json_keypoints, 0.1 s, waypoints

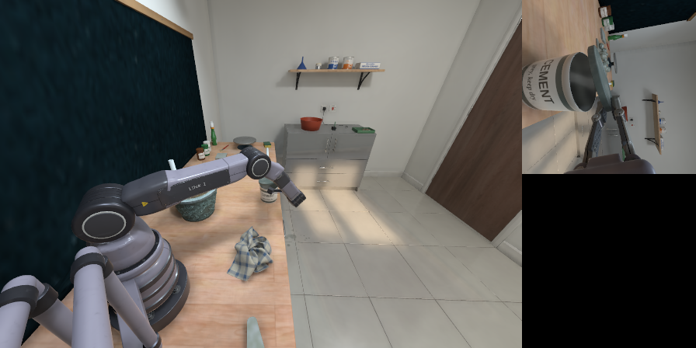R 625 66 133, 42 90 -15, -6 19 98, 8. Camera 42 -434 593, 60 64 -48, 73 -68 0
{"arm": {"points": [574.5, -41.5, 151.0, 625.6, 63.4, 119.7, 624.0, 68.7, 147.0]}}

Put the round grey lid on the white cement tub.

{"arm": {"points": [575.6, -38.5, 151.1, 626.1, 67.2, 123.3, 625.0, 71.0, 143.0]}}
